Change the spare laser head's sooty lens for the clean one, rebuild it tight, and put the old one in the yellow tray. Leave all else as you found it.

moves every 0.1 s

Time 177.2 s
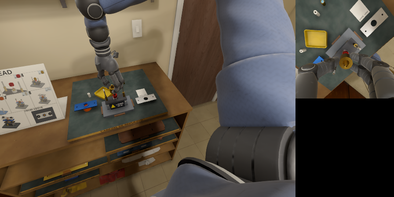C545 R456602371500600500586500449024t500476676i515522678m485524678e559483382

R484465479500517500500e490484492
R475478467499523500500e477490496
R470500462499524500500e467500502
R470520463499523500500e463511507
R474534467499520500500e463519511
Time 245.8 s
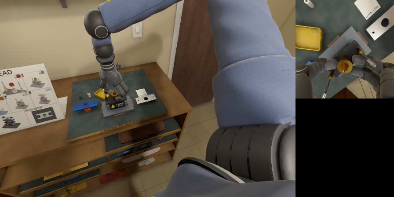C545 R457619372499600500589500455032t500472659i515526660m485526661e556491387

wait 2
Ri500495500m500494500
R500498498500501500500
Ri500495500
R500499498500505500500i500495500m500499499
R500499498501521500500i500499500m500498499
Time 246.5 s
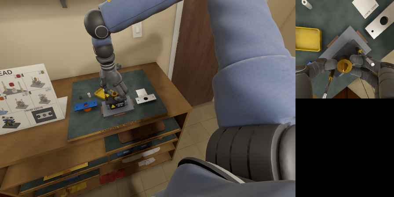C545 R457619372499600500586500448027t500472659i515521661m485522661e557492387

R500499499501538500500t500504498i500498498m500496498e501506502
R499499499500546500500t500508496i500496497m500494497
R499499499500548500500t500510495i500493496m500492496
R500499499500548500500e502508503
R500498499500548500500t500510497i500492497m500491497
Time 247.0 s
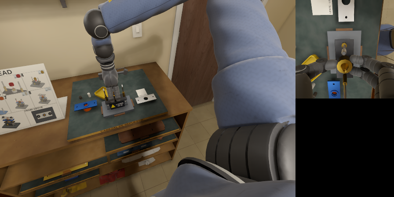C545 R457619372500600500516500401026t500473658i515521660m485521660e557495388

R500498499501547500500
R500498499501547500500e502507503
R500499499500535500500
R500499499500516500500
hold
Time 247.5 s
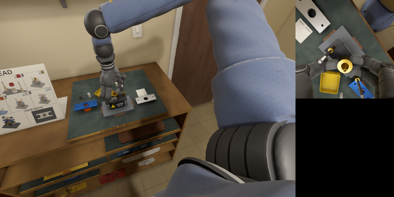C545 R457619372499600500459499409025t500474659i515522661m485522661e558498389

hold
Rt500506497i500494497m500493497
R500499498501499499500t500502499i500498499m500498499
R500499498501498499500t500499500i500501500m500501500
R500499499500495500500t500498500i500503500m500503500
R500499499500479500500t500497500i500504500m500504500e502500500
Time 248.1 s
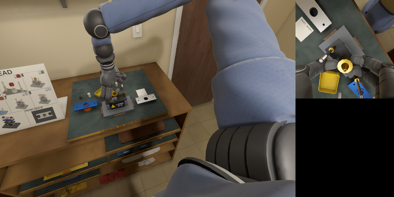C545 R457619372500600500466500406029t500472659i515523661m485524661e558497389

R500499498500462500500e500496498
R499499498500454500500t500499500i500502500m500502500
R499498498500452500500t500501500e500495498
R499498499500452500500t500502500
R500498499500452500500m500500499e500494498
